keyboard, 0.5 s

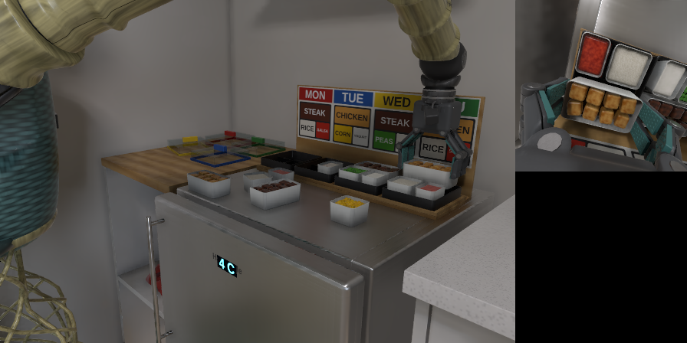R 373 245 869, 0 100 0, -68 0 73, 103. Base. Camera 315, 0 27 96, 100 1 0

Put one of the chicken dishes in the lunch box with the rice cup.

> d1 f24 x2
